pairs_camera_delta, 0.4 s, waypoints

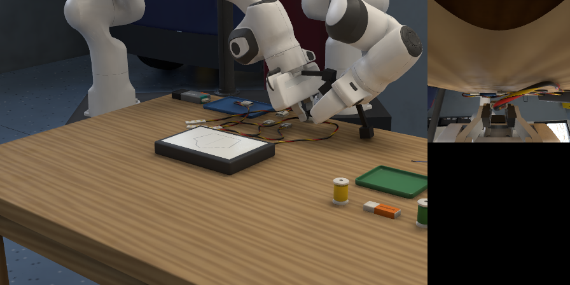R 220 -68 1681, 38 92 5, -57 28 -78, 23. L 252 -61 1660, -58 54 61, -56 28 -78, 20. Camera 520, -3 -95 -32

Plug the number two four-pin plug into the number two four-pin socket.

R: position x=+9 y=-5 z=-6 rotation rx=-0.9 ry=-0.7 rz=-1.0 grip=-23 | L: position x=-12 y=-1 z=+7 rotation rx=+0.7 ry=+0.6 rz=+0.9 grip=-20
